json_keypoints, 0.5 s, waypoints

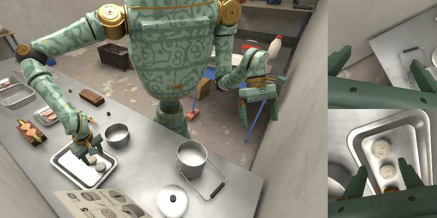R 323 -416 82, -1 1 -100, 65 -76 -1, 58. L 449 214 270, 57 1 -82, 0 -100 -1, 110. Base. Camera 786 -204 699, -74 16 -66, 23 97 -2
{"right": {"points": [324.4, -417.0, 201.7, 298.0, -387.1, 82.1, 348.7, -445.8, 81.3]}, "left": {"points": [381.3, 212.7, 368.3, 449.6, 148.9, 268.9, 449.2, 278.9, 270.2]}, "base": [0.0, 0.0, 0.000]}

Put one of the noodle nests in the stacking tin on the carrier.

{"right": {"points": [335.9, -405.7, 147.5, 309.6, -375.8, 27.8, 360.3, -434.4, 27.1]}, "left": {"points": [381.5, 212.8, 368.2, 449.8, 149.0, 268.7, 449.4, 279.0, 270.0]}}
